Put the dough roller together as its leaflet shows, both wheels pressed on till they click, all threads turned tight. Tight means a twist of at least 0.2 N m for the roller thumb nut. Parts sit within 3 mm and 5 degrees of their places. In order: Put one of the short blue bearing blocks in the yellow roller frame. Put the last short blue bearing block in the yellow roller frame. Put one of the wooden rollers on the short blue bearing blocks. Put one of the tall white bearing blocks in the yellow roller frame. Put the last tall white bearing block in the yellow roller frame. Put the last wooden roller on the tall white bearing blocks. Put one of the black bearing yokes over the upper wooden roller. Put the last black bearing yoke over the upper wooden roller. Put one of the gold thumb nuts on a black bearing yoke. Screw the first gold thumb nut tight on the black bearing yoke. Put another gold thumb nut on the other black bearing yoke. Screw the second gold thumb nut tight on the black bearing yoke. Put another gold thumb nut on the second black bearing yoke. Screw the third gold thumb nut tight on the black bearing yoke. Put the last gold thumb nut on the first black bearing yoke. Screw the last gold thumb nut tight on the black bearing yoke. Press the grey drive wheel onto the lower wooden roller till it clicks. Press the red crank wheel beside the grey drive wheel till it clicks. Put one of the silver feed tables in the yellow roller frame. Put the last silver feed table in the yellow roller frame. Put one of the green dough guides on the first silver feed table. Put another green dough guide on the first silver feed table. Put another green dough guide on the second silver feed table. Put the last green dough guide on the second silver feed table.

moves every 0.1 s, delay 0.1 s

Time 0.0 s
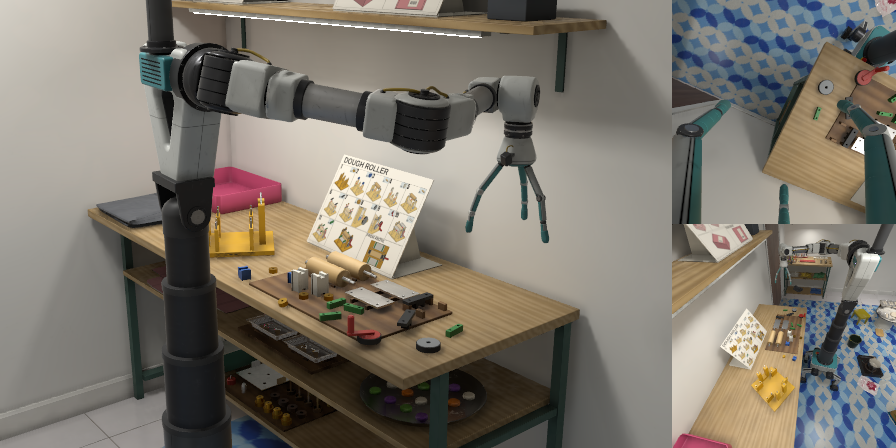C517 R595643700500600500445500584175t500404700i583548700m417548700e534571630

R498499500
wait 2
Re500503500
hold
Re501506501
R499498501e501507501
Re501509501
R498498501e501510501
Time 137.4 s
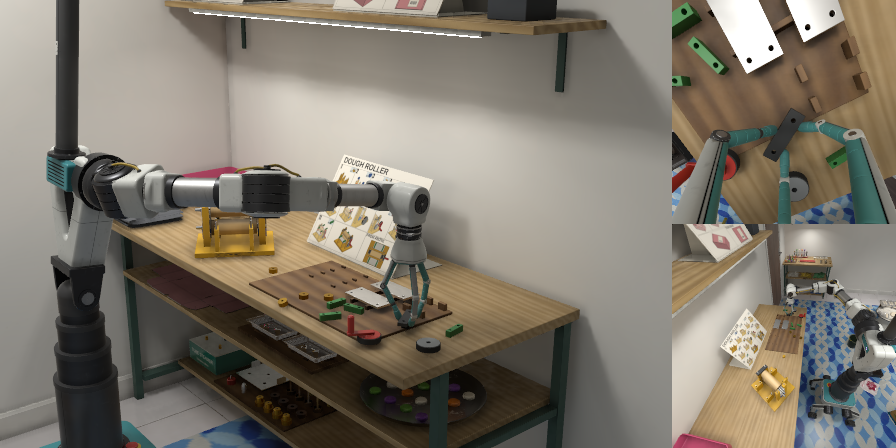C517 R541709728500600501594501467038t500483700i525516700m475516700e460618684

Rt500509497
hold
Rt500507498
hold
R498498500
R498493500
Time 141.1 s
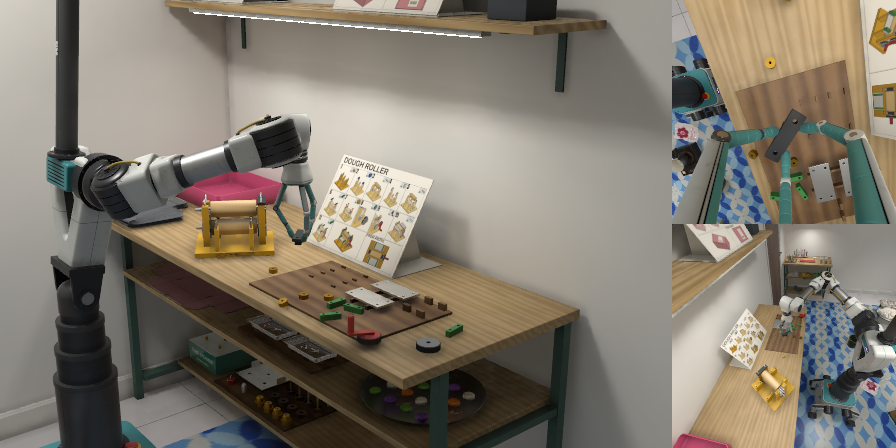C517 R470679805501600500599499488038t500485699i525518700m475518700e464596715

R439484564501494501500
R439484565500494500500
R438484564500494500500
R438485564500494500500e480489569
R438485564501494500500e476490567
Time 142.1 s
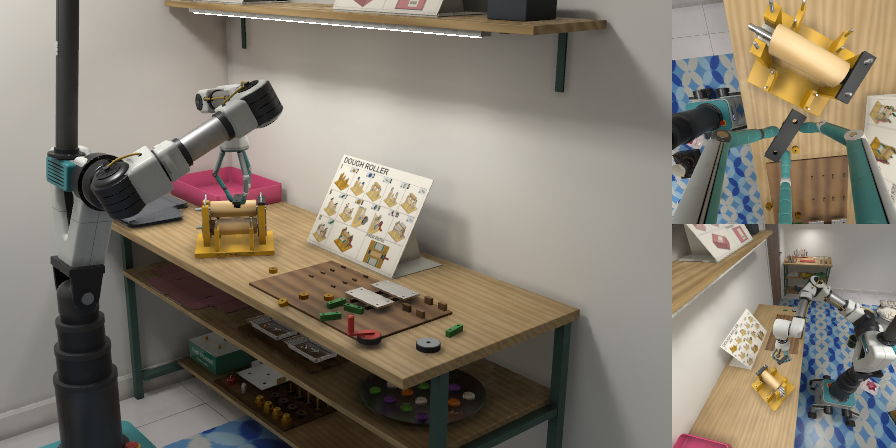C517 R424667856501600500600499504038t500485699i525518700m475518700e448585769

R440485563501496500500e450505562
R446489556e452507554
R454495546500497500500e457509544
R468506531
R481517518
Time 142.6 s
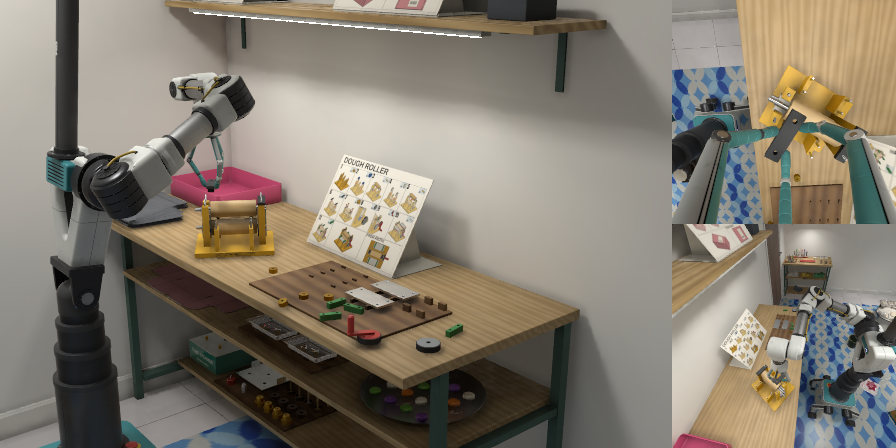C517 R402663880501600500600499509038t500485699i525518700m475518700e429586792

R491525508501499500500
R496526503
R498519501
R499512499
hold
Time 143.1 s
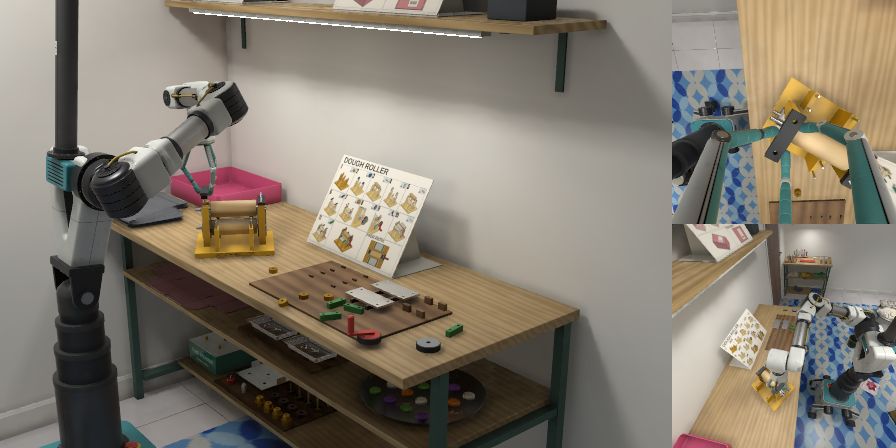C517 R397670885501600500599499510038t500485699i525518700m475518700e426590797

hold
hold
hold
R499500500
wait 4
R499500499
hold
hold
hold
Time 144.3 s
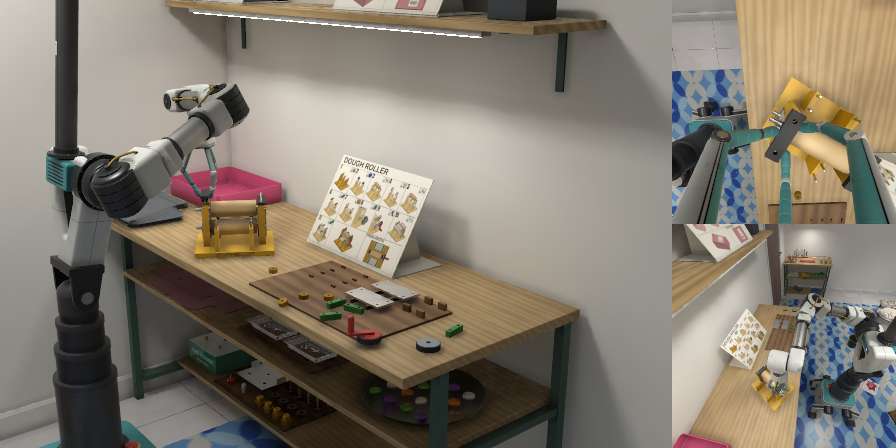C517 R398672884500600500599499510038t500485699i525518700m475518700e427591797

hold
R499500500
hold
hold
R499501500
R500502499
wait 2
R499502500
hold
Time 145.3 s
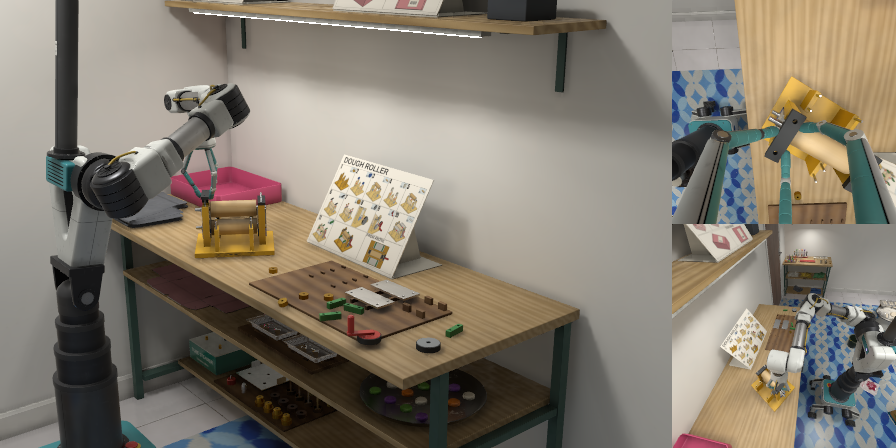C517 R398673884500600500599500510038t500485699i525518700m475518700e427591797

R498503500
R499503500
R499503499
hold
hold
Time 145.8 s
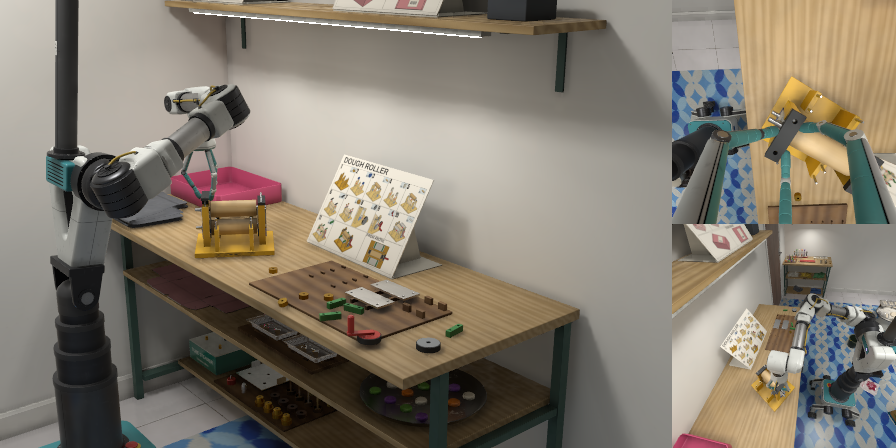C517 R398674884501600500599499510038t500485699i525518700m475518700e427592797

hold
R498506500
R498511500
R498514500
R499512500e499503502
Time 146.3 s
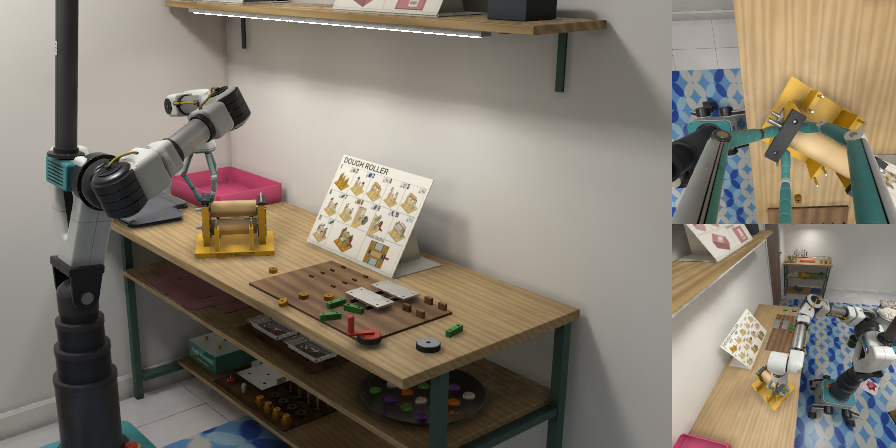C517 R398676884500600500599499510038t500485699i525518700m475518700e428593798

R499508500e499503503
Re499501501
hold
hold
hold
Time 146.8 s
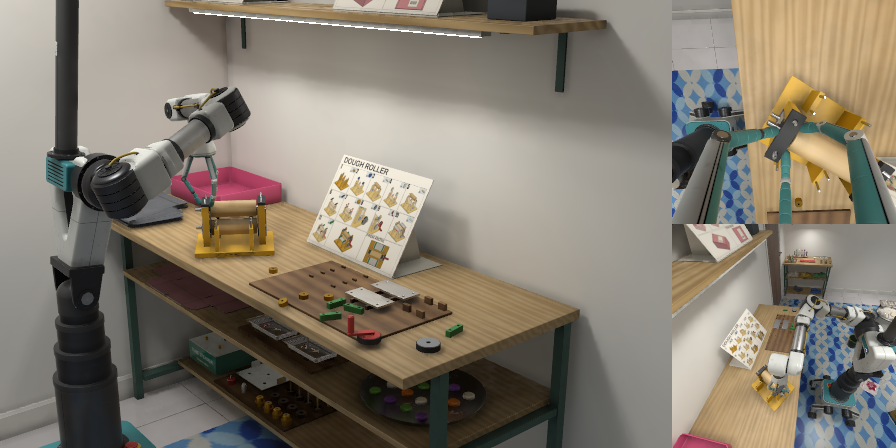C517 R398679884501600500599499510038t500485699i525518700m475518700e428594798

hold
Rt500496500
Rt500497499
Rt500497499
Rt500497499
Rt500496499
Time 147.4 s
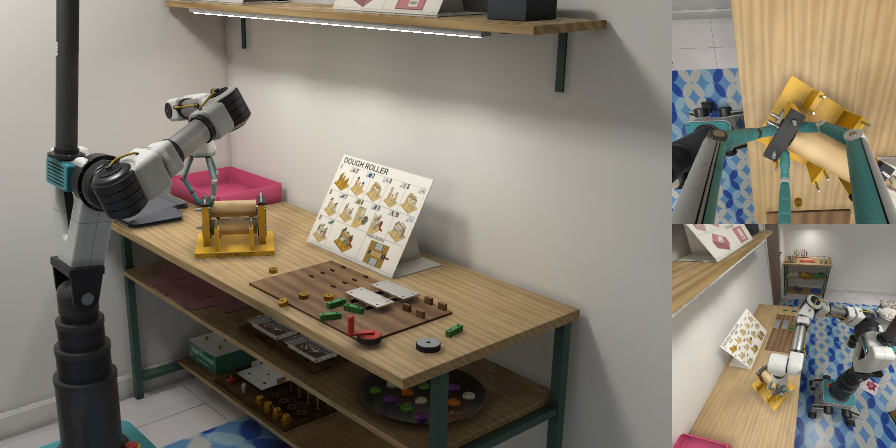C517 R398679884501600500599499510040t500481699i525516700m475516700e428593798

Rt500494500
Rt500492501
hold
hold
hold
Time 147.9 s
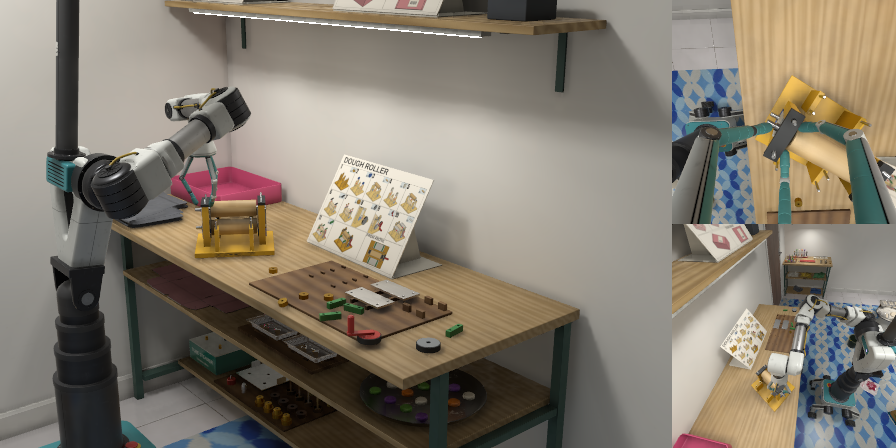C517 R398679884501600500599499510046t500472699i525516700m475516700e428593798

R501500500
R503500500
R504499500
R502498500
R501495500
R499491500
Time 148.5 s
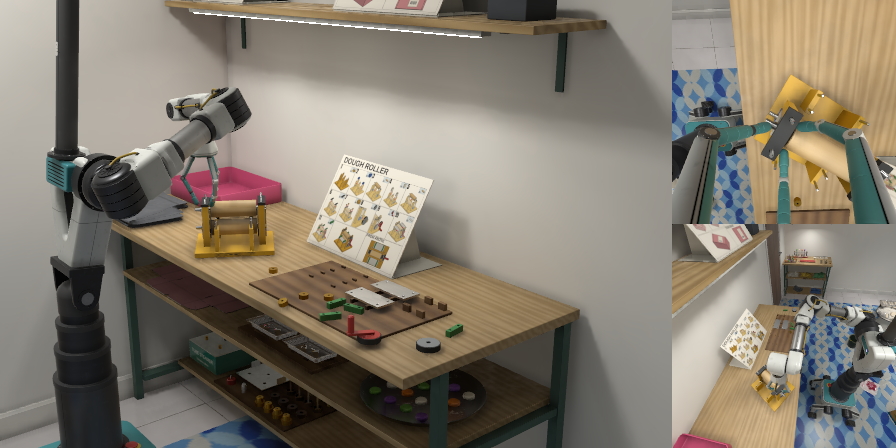C517 R399679884500600500599500510045t500471699i525515700m475514700e428594798

R499488500
R499487500
R499490500
R499494500
hold
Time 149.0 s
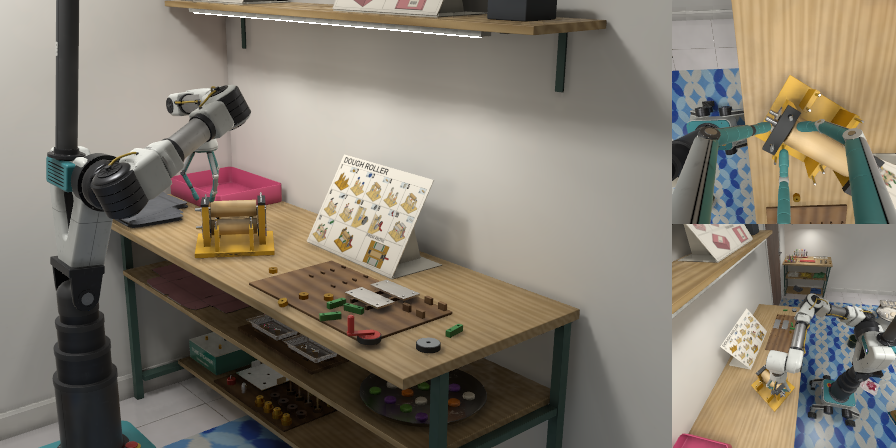C517 R399675885500600500599500510045t500471699i525515700m475514700e428592797

hold
hold
R499493500t500502501i497498500m503498500
R499487499t500502500i497498499m504498499
R500482498500498500500t500507498i491495497m510495497
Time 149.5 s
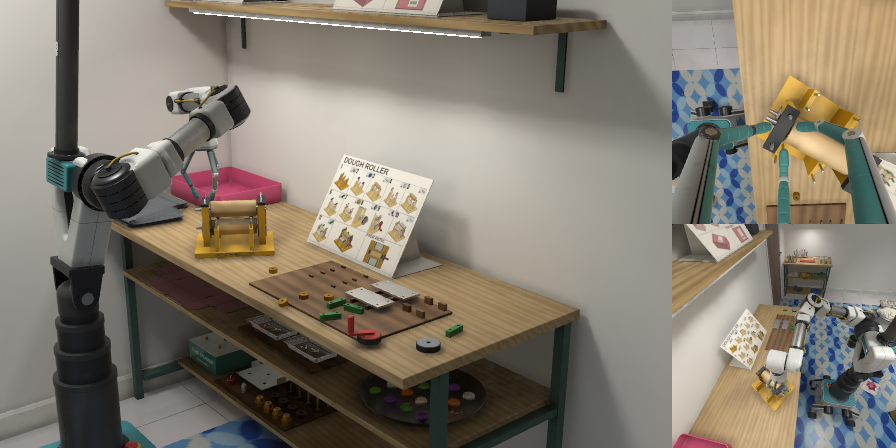C517 R399673885500600500599500510042t500472700i524514700m477513700e428592797

R502482496500496500500t500501500i499499500m501499500
R510488488500490500500t500505499i494497499m505497499
R520497478500482500500t500499502i503502502m496502502e523498480
R533507465500472500500t500499501m497502501e537503469
R541515457500462500500i504502501e546510460
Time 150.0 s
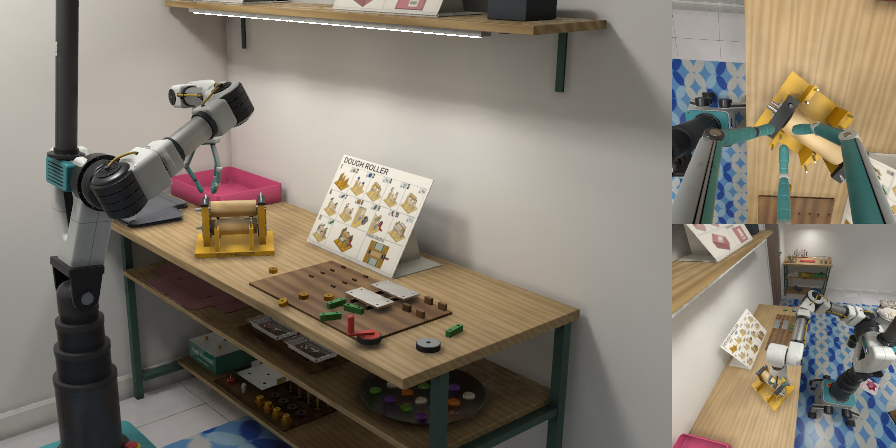C517 R403669881500600501597499523032t500476699i519511699m481511699e430590794

R544519454500455500500e548515456
R543520454499451500500
R541520456499450500500
R539519458499450500500
R538519459499449500500
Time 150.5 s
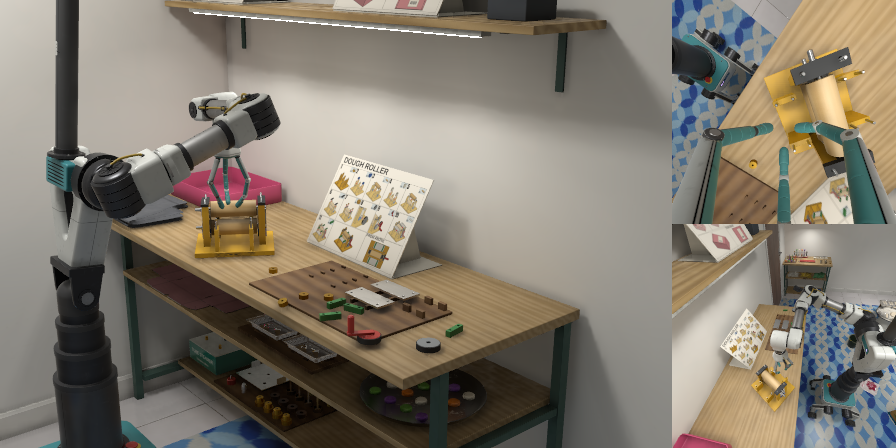C517 R420676863500600501566499575038t500475700i522513699m478513700e448594777

R537518460499449500500e529519458
R537518460500449499500
R537518460500449499500
R539519459499449499500
R540520458499449499500
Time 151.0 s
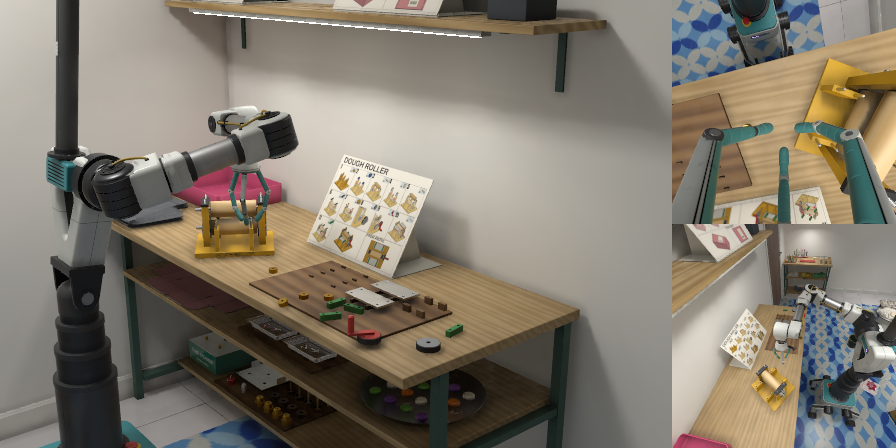C517 R436683847500600501503499600038t500475700i522513699m478513700e460603760

R541524457499451500500e518523453
R539529458499453500500e515523455
R529537467499460500500e511524467
R518543479500467499500e508526478
R508542490500478499500e505524490
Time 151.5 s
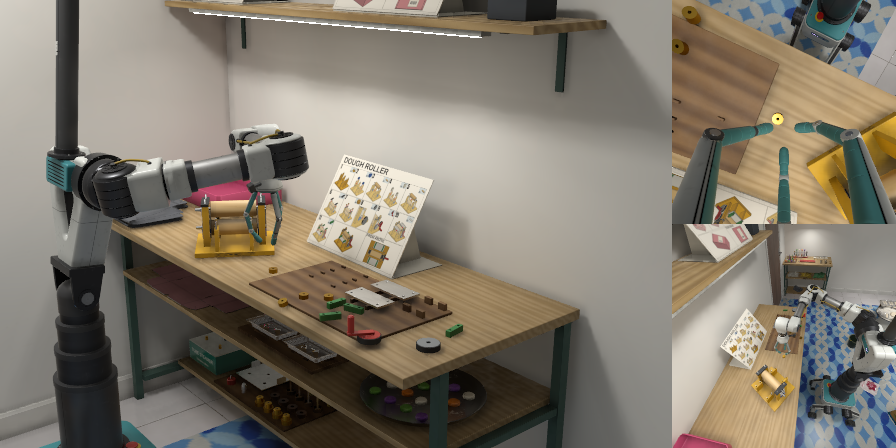C517 R451694832499600500444499583038t500474700i522513699m478513700e467612743

R503536496500487499500e503520497
R500524499
hold
hold
R499502500
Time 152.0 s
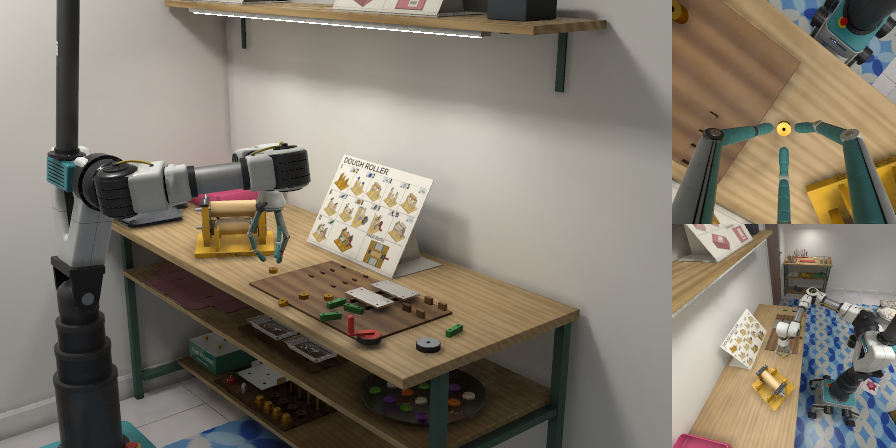C517 R452706830500600500432500573038t500474700i522513699m478513700e468618741

hold
hold
hold
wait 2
R499507500
R499514500500499500500
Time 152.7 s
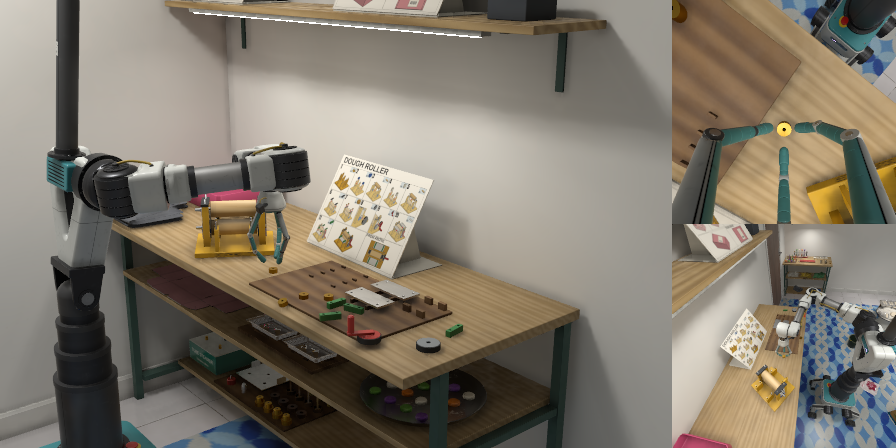C517 R453706830500600500432500573038t500475700i522513699m478513700e468619741

R499521500
R499522500
R499517500
R498510500
hold
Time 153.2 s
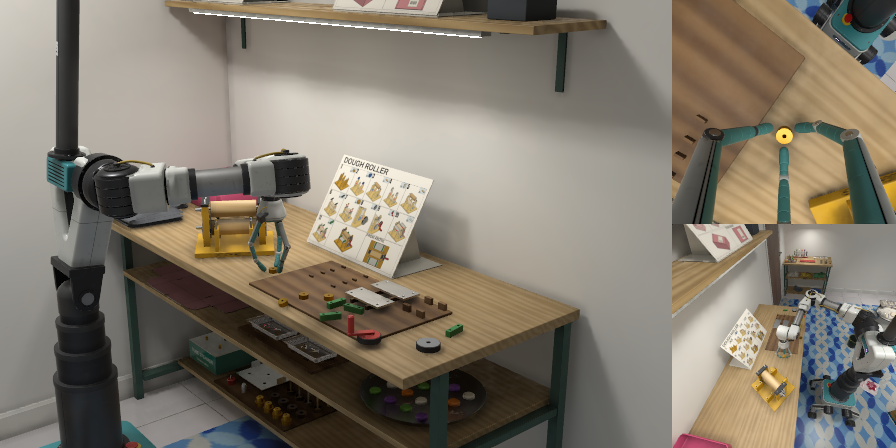C517 R453713830500600500431500573038t500475700i522513699m478513700e469623741

hold
hold
Rt500504500i498499500m503499500
Rt500506500i496498500m504497500
Rt500506500m504497500
Rt500506500i496498500m504497500
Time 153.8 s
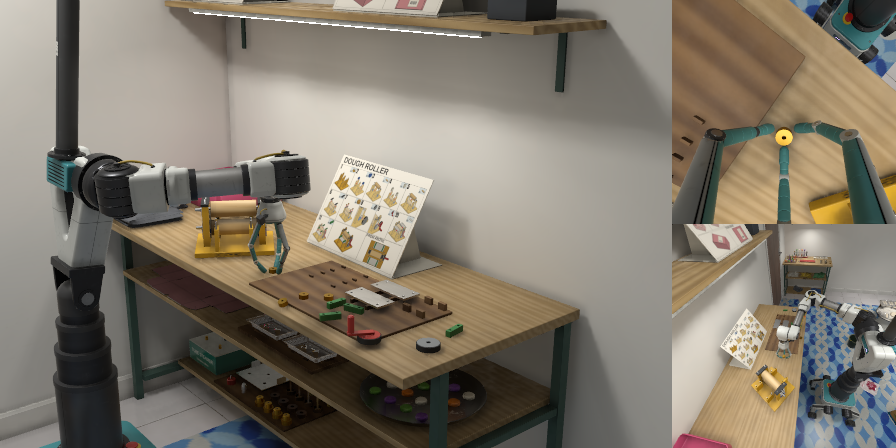C517 R452714830500600500431500573032t500478700i520512699m480511700e469623741

Rt500506500i496498500m505498500
Rt500506500i496498500m505498500
Rt500501499i496497500m501500500
Rt500504499i497498499m504497499
Rt500508497i491495497m510494496
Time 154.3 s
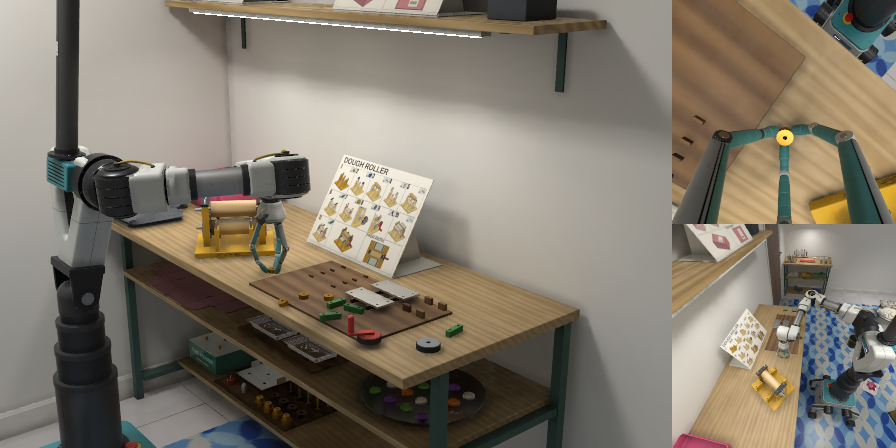C517 R452714830500600500431500573022t500484700i516509700m484510700e469623741

Rt500513496i487493495m515491494
Rt500510497i489494496m512492495
hold
Ri489494496m512491495
hold
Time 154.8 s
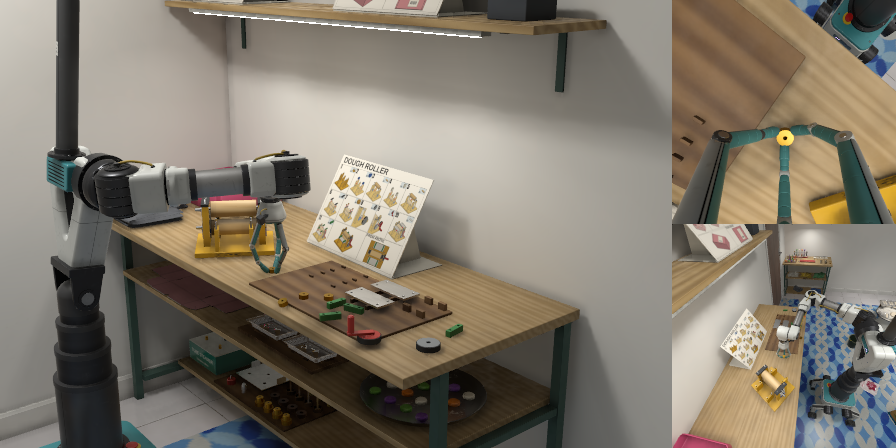C517 R452714830500600500431500573020t500486699i515509699m485509700e469623741

hold
R499494500t500510497i488494496m513491495
R499488500m514491495
R499480500i487494495
R499477500t500511496i487493495
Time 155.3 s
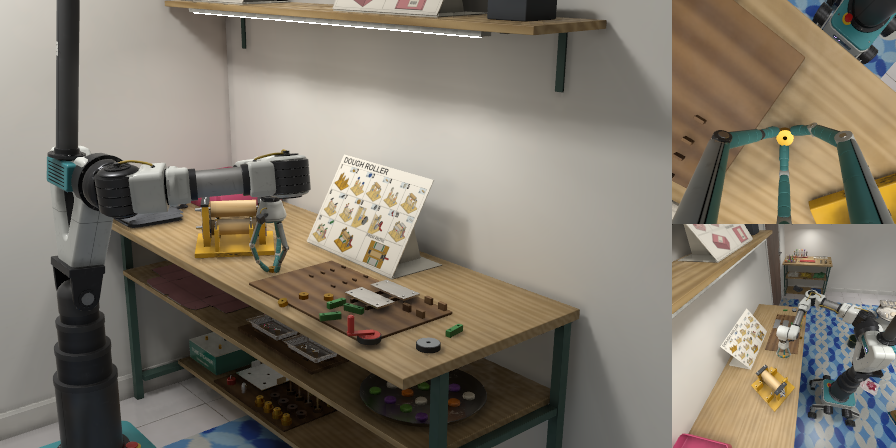C517 R453713830500600500431500573020t500486699i515509699m485509700e469623741

R498481500m515490494e499489499
Ri487493495
R499494500i486493495
hold
Rm516490494
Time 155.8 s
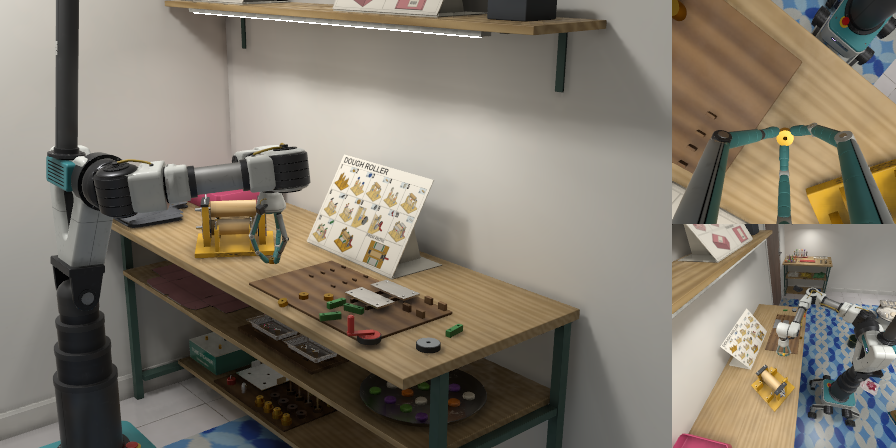C517 R452707830500600500431500573019t500486699i514509699m485509700e468619740

Rt500512496i485492494
hold
Rm516489493
R498498501
R498493501
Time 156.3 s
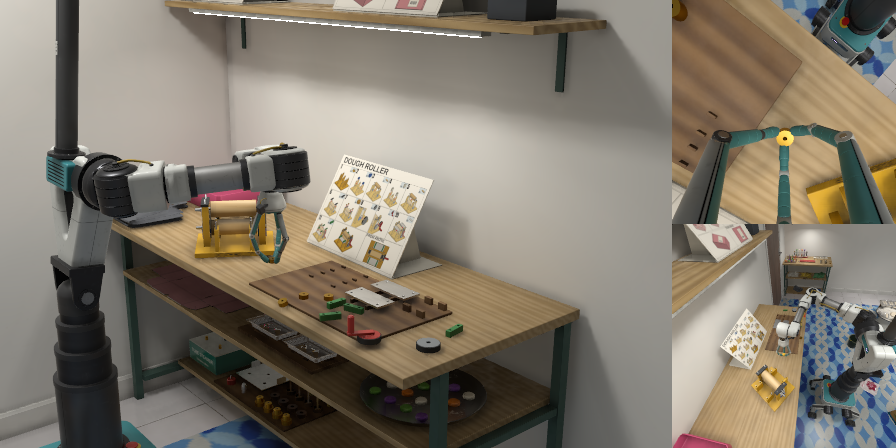C517 R453707830500600500431500573019t500486699i514509699m485509700e468619740

R498486504500499500500
R496479513500490500500
R494474523500480500500
R491471532500468500500
R490470536500460500500e491488533
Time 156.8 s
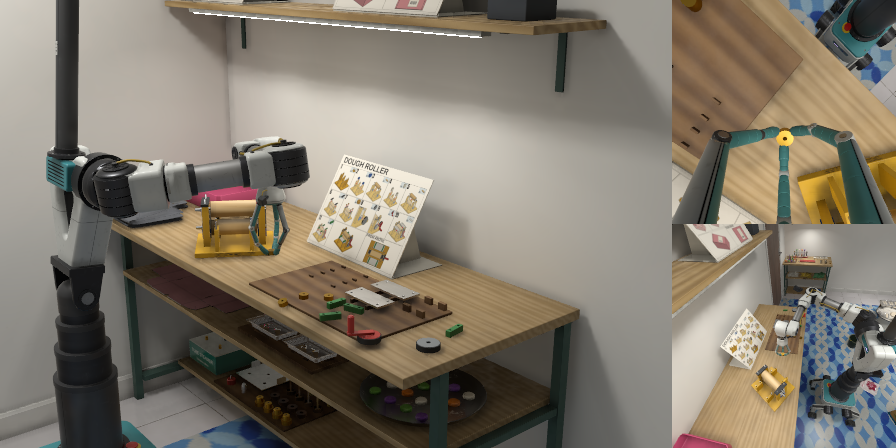C517 R452700834500600500423500564019t500486699i514509699m485509700e468617743

R490472536500455500500
R491474535500453499500
R491476533500452499500m517490493
R491476532500452499500
R492477530500452500500e488494529
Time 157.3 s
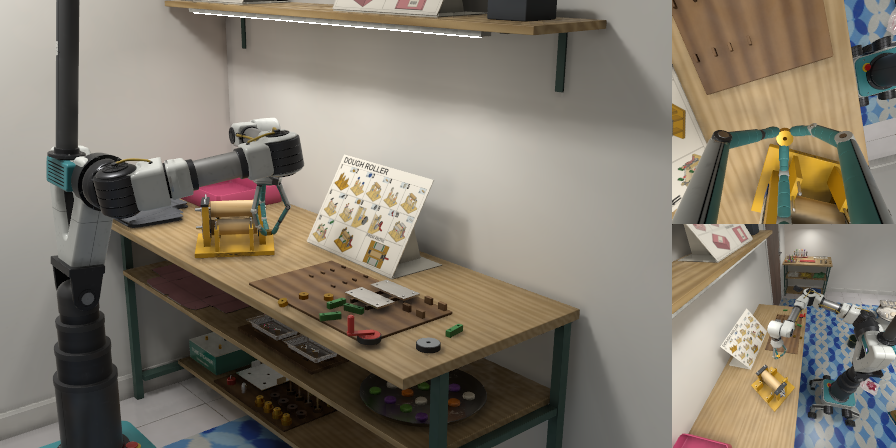C517 R449690848500600500400500508019t500486699i514509699m485509700e464613756

R492478529500452500500e488495527
R492478529501452500500e487494528
R492478529501451500500e487496526
R492478530501451499500e485496529
R492478531500451499500e483497530
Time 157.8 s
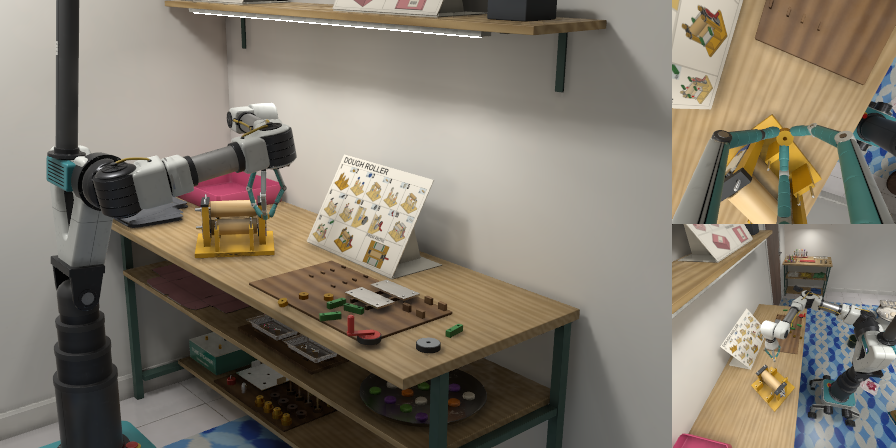C517 R446681860500600500416500445019t500486699i514509699m485509700e459611767

R491477532500452499500e481496531
R491475533500452500500e478495534
R490474534500454500500
R490474535501457500500
R491479532501465499500
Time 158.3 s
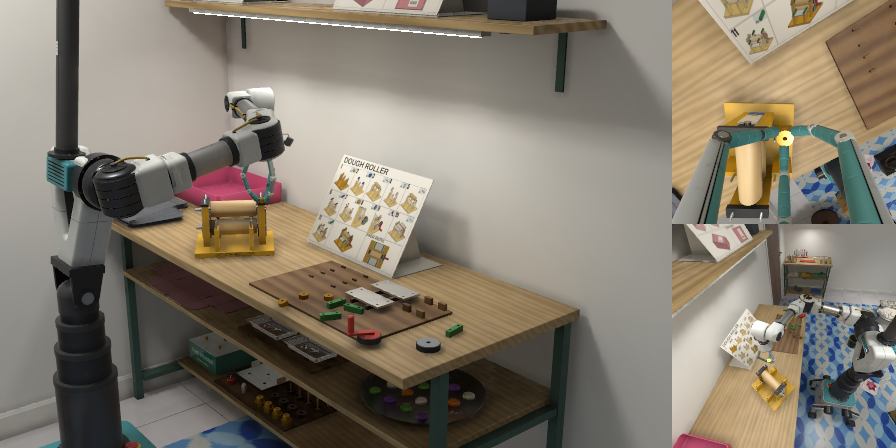C517 R443672872500600500466500406019t500486699i514509699m485509700e451609780

R492485528501474499500t499511497m518490493
R495497519500484499500
R496508511
R497511505
R498508502
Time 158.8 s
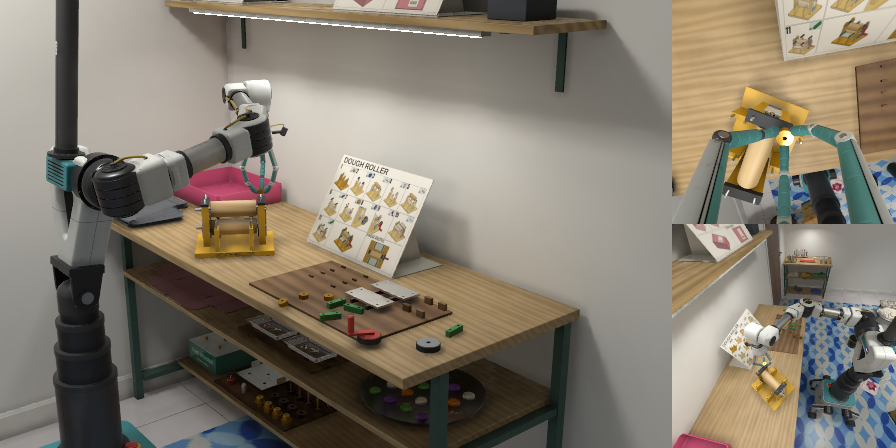C517 R441669881500600500494500400019t500486699i514509699m485509700e443608790

hold
hold
R499501500
hold
hold
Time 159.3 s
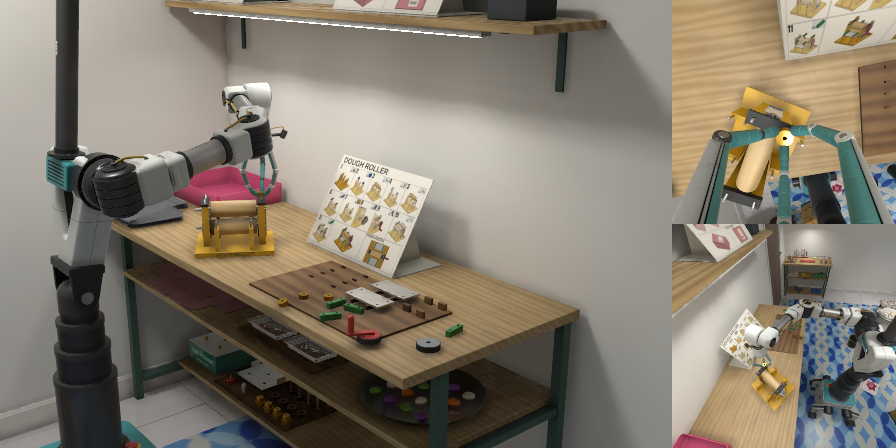C517 R441671882500600500495500400019t500486699i514509699m485509700e443610790

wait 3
Rt499511497i485493495
hold
hold
R498501500500499501500
hold
R498502500
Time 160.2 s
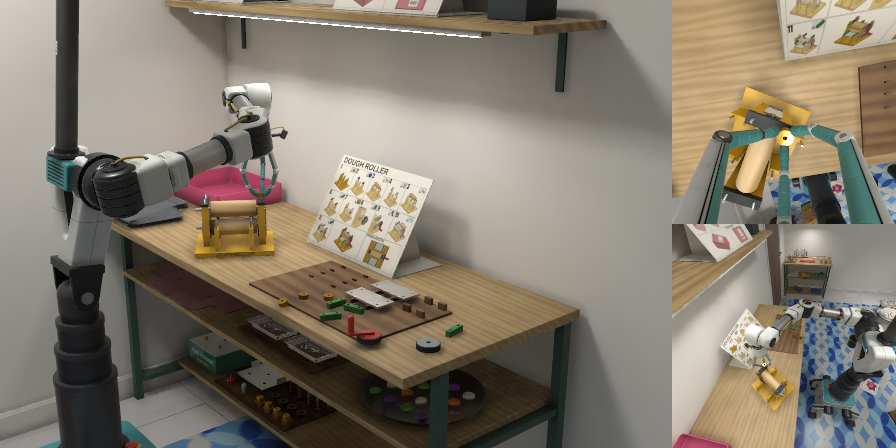C517 R441671882500600500495500400019t500486700i514509699m485509700e443610790

hold
R498502500
R498502500
R498503500
R498503500
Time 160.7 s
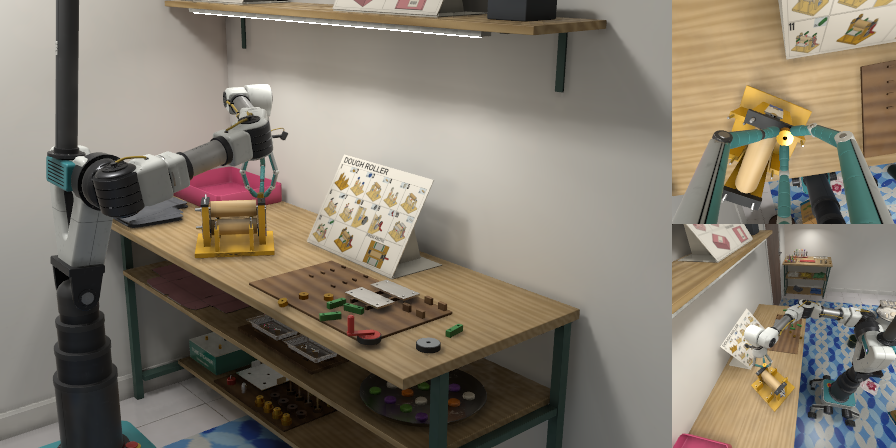C517 R441672882499600500496500400019t500486700i514509699m485509700e443610790

hold
hold
hold
hold
R499502500
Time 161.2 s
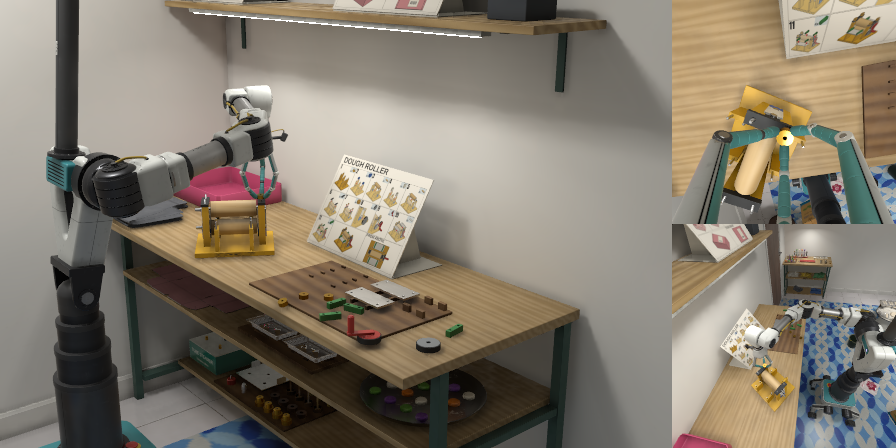C517 R441673882499600500496500400019t500486700i514509699m485509700e444611790

R499504500
R499505500
R498504500e499500501
hold
R498501500500502500500
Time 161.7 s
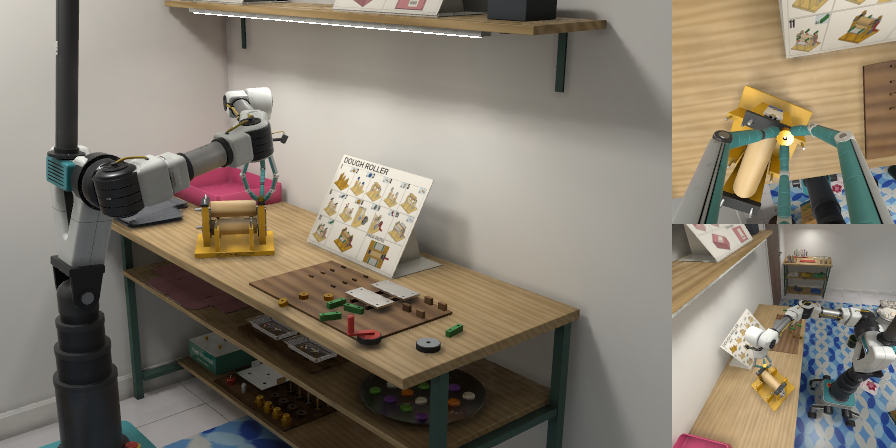C517 R441674882499600500496500400019t500486700i514509699m485509699e444612790

R498501500500509500500
R499500500500519500500
R499500499500538500500t499511497i485494495m517489493
R499500499500555500500e500495499
R499501499500568500500
